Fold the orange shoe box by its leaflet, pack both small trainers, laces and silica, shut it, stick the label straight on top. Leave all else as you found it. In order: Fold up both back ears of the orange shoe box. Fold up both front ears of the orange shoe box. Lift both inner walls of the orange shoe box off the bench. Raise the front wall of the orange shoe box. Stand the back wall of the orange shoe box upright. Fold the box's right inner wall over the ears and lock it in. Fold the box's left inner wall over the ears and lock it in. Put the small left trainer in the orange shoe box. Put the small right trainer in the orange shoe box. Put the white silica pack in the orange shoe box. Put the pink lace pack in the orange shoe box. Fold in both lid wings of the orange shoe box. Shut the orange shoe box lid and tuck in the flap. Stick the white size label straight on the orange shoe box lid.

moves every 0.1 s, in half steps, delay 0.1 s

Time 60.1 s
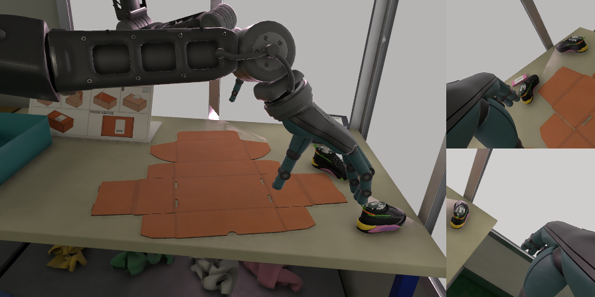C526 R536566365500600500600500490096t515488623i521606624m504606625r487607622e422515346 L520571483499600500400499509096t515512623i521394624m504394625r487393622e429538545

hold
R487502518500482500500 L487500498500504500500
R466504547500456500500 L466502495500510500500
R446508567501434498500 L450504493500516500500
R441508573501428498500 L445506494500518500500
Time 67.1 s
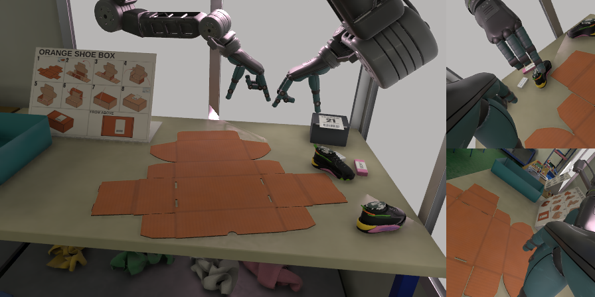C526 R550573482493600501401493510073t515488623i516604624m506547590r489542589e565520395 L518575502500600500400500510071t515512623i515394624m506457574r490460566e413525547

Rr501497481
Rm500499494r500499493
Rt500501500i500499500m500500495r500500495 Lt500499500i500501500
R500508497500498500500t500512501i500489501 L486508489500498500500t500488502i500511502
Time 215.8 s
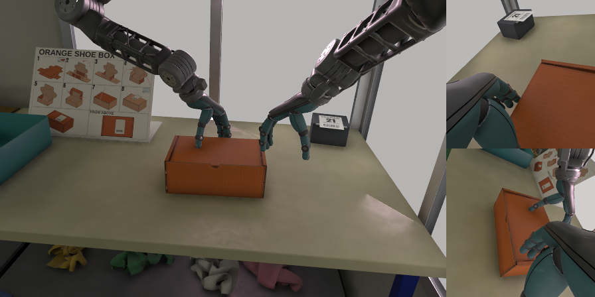C526 R539582431504599488430511571088t514495624i521598625m504599625r487598622e562479349 L493598472507597477433487427096t514512623i521397625m504396625r488396622e399519510

R579488534491578508500t501507500i500493500m500494500r500496499 L495516496t503496500i500498499m500497500r500497500
R575494553507566508500i500489500m500488500r500489499 L494494498508496496500
R570498574521554505500t500511500i500490500m500488500r500489500e512514514 L490468497510498497500t504496501i500498500e488490499
R566504596536544499500t500512500i500494500m500489500r500488500 L476440489520514493500t503497501e477480511
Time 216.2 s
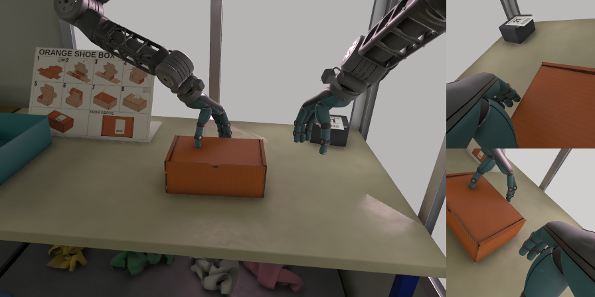C526 R554580440491599488473509596073t515502624i521589625m504590625r487591621e563480350 L492596472508597479433490427096t517509623i521395624m504394625r488393622e398518510

R564508615545536493500t500507500m501500500r500494500 L457424481534534491500t499502501e468470526
R558514623549532491500t500504500i500495500m500496500r500496500 L440420470544550488500t497503500
R558514623550530490500t500510500i500488500m500489500r500490500 L437424468546554489500t497504499
R558516623552530491500t500511500i500488500m500488500r500488500 L457450478532538494500
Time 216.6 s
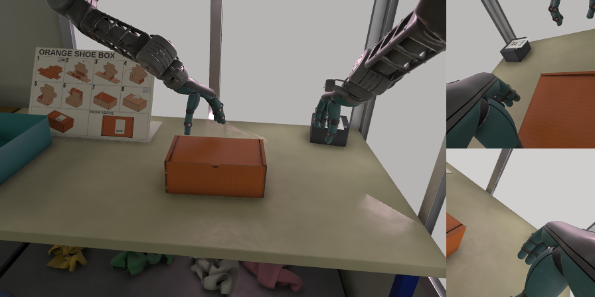C526 R567582464495598520498480598057t515511624i521583625m504583625r487582622e565491357 L484582468513599499417510446096t516511623i521394624m504394625r488393622e391512517

R558516623553528489500t500511500i500488500m500488500r500489500
R562518625551530488500t500504500i500495500m500495500r500495500 L498498499
R556518619548528488500t500502500i500496500m500496500e494586585
R532514578532518494500t500502500
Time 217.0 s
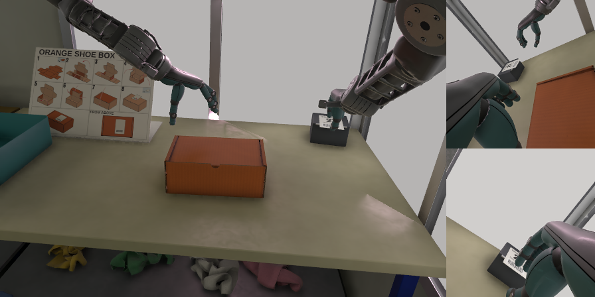C526 R581584490509585552515447583033t515523624i521570625m504570625r487569622e566508372 L480577467515599508411517457096t515513623i521394624m504394625r488393622e390510518

R515504531514508495500
Rt500507499i500495499m500497499
Rt500502500i500499500m500499500
Ri500501500m500501500
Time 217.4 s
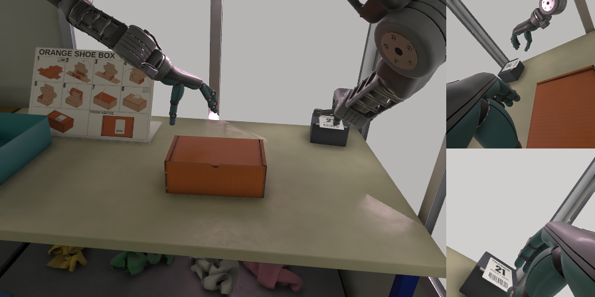C526 R584585496514579560518438577025t515527624i521566625m504567625r487569622e565511375 L479577467515599507411517457096t515512623i521394624m504394625r488393622e390510518

hold
Rt500499500m500501500
R500502500
R500502500
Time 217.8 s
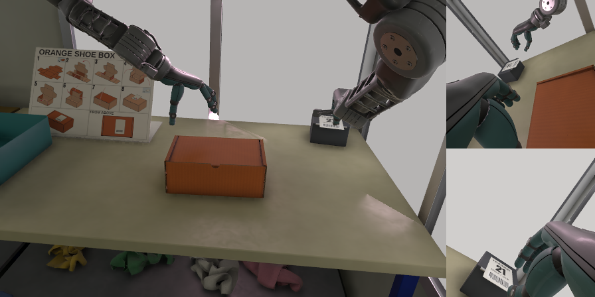C526 R584585497514579560518438577027t515526624i521568625m504568625r487569622e565511375 L479577467515599508411517457096t515512623i521394624m504394625r488393622e390510518

hold
hold
R505522514512500497500 Lt500489502i500504501m500505500r500505500
R509544529525500496500
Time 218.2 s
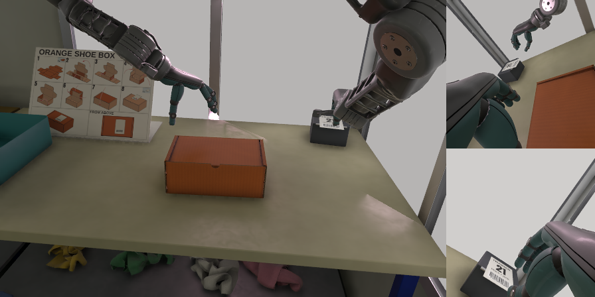C526 R585586497515577562517436575028t515526624i521568625m504568625r487569622e566511377 L480577467515599507411517457096t515510623i521396625m504395625r488395622e390510518

R507556540532500494500 Lt500491501m500505500r500505500
R509554539532500494500 Lt500495500i500506500m500505500r500505500
R508550536529500494500 Lt500496500i500506500m500505500r500505500
R510542537525500493500 Lt500495500i500505500m500505500r500505500
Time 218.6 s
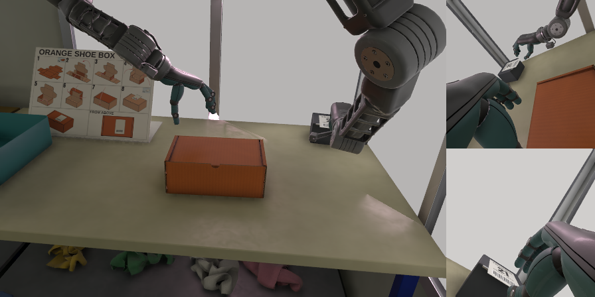C526 R586596505518561577514421559028t515526624i521568625m504568625r487569622e564521395 L479577467515599508411517457081t515499624i521403625m504402625r488402622e390510518

R509530539518500496500 Lt500495500i500505500m500505500r500505500
R509522539510500497500 Lt500495500i500505500m500505500r500505500
R510514537504500498500 Lt500495500i500505500m500505500r500505500
R511508536 Lt500496500i500505500m500505500r500505500
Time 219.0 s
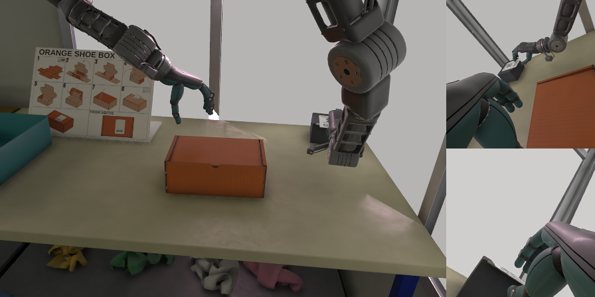C526 R588601514519553583512415552028t515526624i521568625m504568625r487569622e560526410 L479577467515599508411517457069t515493624i521409625m504408625r488408622e390510518

R506504522 Lt500496500i500505500m500505500r500505500
Lt500496500i500505500m500505500r500505500
R500500500 Lt500496500i500505500m500505500r500505500
Rt500504500i500496500m500495500r500495500 Lt500496500i500505500m500505500r500505500
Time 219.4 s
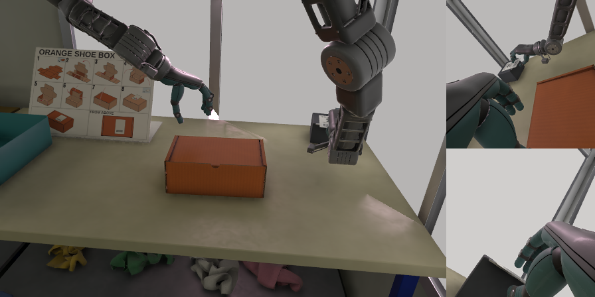C526 R589601516519553583512415552028t515526624i521568625m504568625r487569622e559527414 L479577467515599507411517457058t515489624i521416625m504415625r488415622e390510518

Lt500497500i500505500m500505500r500505500
Rt500504500i500496500m500495500r500495500 Lt500497500i500505500m500505500r500505500
Rt500503500i500496500m500495500r500495500 Lt500497500i500505500m500505500r500505500
Rt500503500i500496500m500495500r500495500 Lt500496500i500505500m500505500r500505500
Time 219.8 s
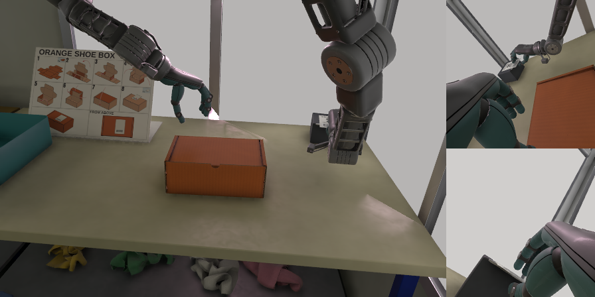C526 R589601517519553583512415552017t515530624i521563625m504562625r487563622e559527414 L479577467515599507411517457048t515485624i521422625m504421625r488421622e390510518

Rt500503500i500496500m500495500r500495500 Lt500496500i500505500m500505500r500505500
Rt500503500i500496500m500495500r500495500 Lt500496500i500505500m500505500r500505500
Rt500503500i500496500m500495500r500495500 Lt500496500i500505500m500505500r500505500
Rt500504500i500495500m500495500r500495500 Lt500496500i500505500m500505500r500505500
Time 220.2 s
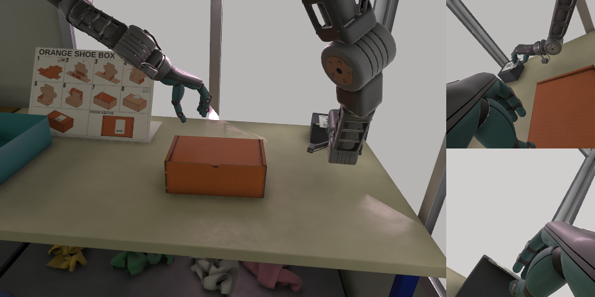C526 R589601517519553583512415552008t515534624i521558625m504556626r487556622e559527414 L479577467515599508411517457036t515480624i521429625m504428625r488428622e390510518

Rt500504500i500495500m500495500r500495500 Lt500496500i500505500m500505500r500505500
Rt500504500i500495500m500500499 Lt500496500i500505500m500505500r500505500
Rt500501500i500499500m500498499r500495500 Lt500495500i500505500m500505500r500505500
R500502500t500505498i500498498m500496498 Lt500495500i500505500m500505500r500505500
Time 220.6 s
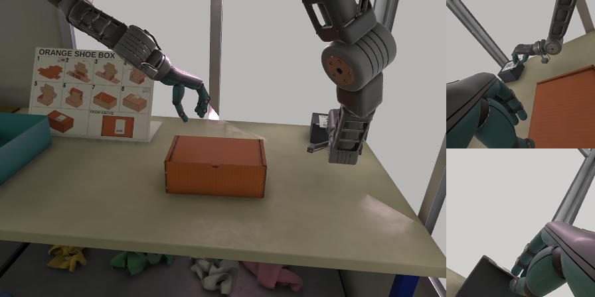C526 R589601516519553583512415552003t515536625i521554626m504555626r487551622e559527413 L479577467515599508411517457025t515475625i521435625m504434625r488434622e390510518

Rt501509497i500496498r501497499 Lt500495500i500505500m500505500r500505500
Rt501511496i500495498m500496498r501496498 Lt500495500i500505500m500505500r500505500
Rm501495498 Lt500495500i500505500m500505500r500505500
Lt500495500i500505500m500505500r500505500
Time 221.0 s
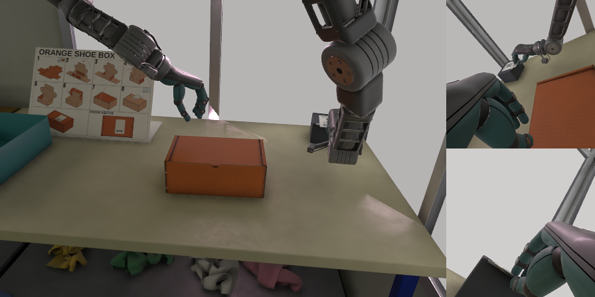C526 R589601517519553583511415552000t516538624i521553625m504554626r487551622e559527413 L480577467515599508411517457012t515469625i521442626m504441625r488441622e390510518

Lt500495500i500506500m500505500r500505500
Rm500495498 Lt499495500i500506500m500505500r500505500
Lt499495500i500505500m500505500r500505500
R499496494 L500502500t500495500m500504500
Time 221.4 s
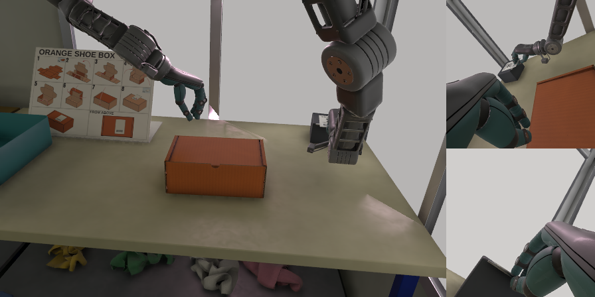C526 R589601517519553583511415551000t516538624i521553625m504554626r487551622e559527413 L480577467515599508411517457000t515463625i521448626m504447625r488447622e390510518

R497480488 L503504500t500494500
R495462474 L504508498t501495498i500503498m500502499
R492450454i499495498e529472417 L502508497t501493497i500505498m500502499
R486442445t500506498m500498499e526466407 L503508500
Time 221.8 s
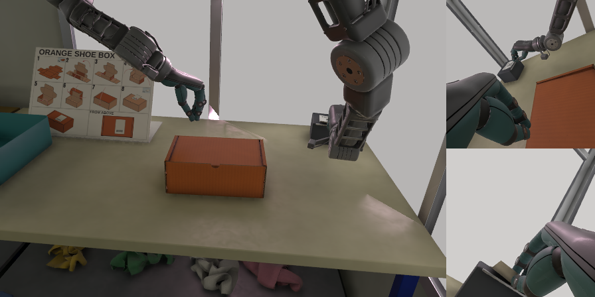C526 R588594512519553582512415552000t516541623i521553625m504551625r488547621e563523402 L480578467515599507411517457000t515459624i521449625m504450625r488449622e391511517

R476438435e517462400 L503508502t501496499i499503499
R460436423502500501500e505460392 L503510500i499503499
R444436411e498454389 L501508498
R427440411e489454397 L503508500
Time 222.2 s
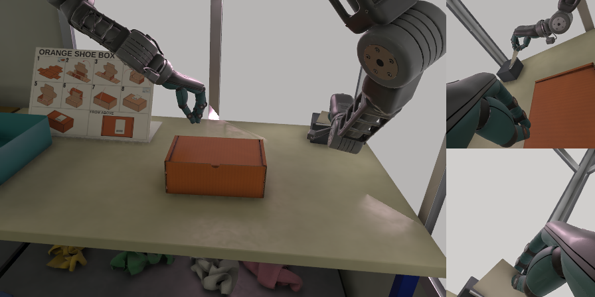C526 R580582497519554582512416552000t515541623i520553625m504551625r488547621e564515380 L481580467515599508411517457000t515459624i521449626m504450625r488449622e391512517

R413448416 L503508500
R399460428502496501500 L503510500
R386474438502492501500 L502510501
R379482445503492500500 L502508501
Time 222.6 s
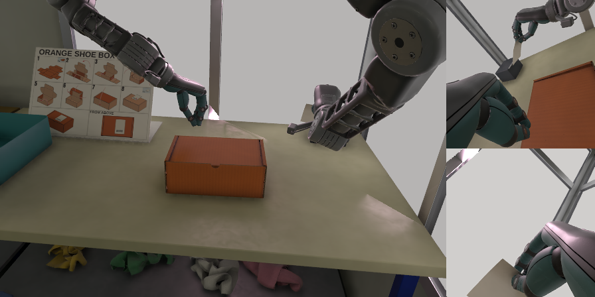C526 R561573482517554583511416552000t515541623i520553625m504551625r488547621e559507364 L481582467515599507411517457000t515459624i521449626m504450625r488449622e392513517

R374488449501492498500e475490467 L502508501
R371490449500492500500e476492472 L503508500
R372490450500492500500e473496475 L504508501
R372488450502492501500e469500477 L503508500
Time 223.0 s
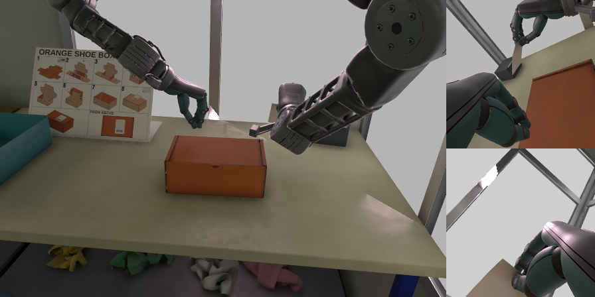C526 R535571472514553583508415553000t515541623i520553625m504551625r488547621e553505358 L482584467515599507411517457000t515459624i521449626m504450625r488449622e393513517

R371490449502490501500e470502480 L502510501
R371490449500490500500e469504482 L502510501
R372490450500492500500e466508485 L504508501
R400492461500494500500 L503506500
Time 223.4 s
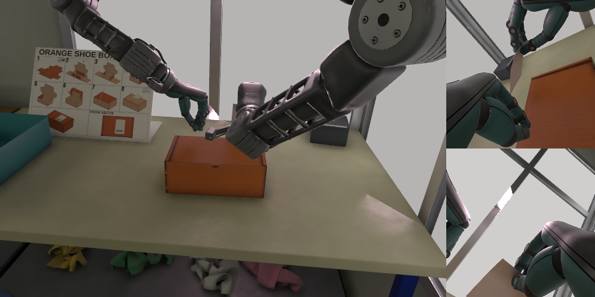C526 R508569462509553584505415553000t515541623i520553625m504551625r488547621e547506354 L482586467515599508411517457000t515459624i521449626m504450625r488449622e393514516

R448496479
R488500496
R502500501
hold
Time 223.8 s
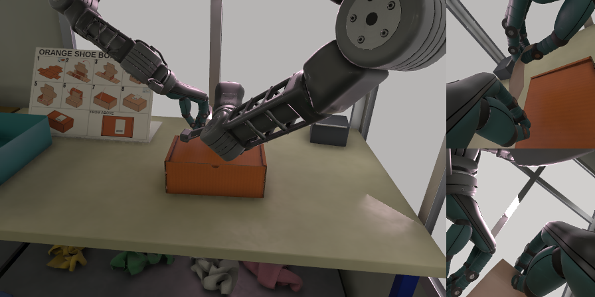C526 R502568459508553584504415553000t515541623i520553625m504551625r488547621e545507353 L482586467515599508411517457000t515459624i521449626m504450625r488449622e394514516

R501504498
R502518494 L501500498
R503536490502500501500 L504500498501500498500
R501546486 L505500496t500496499
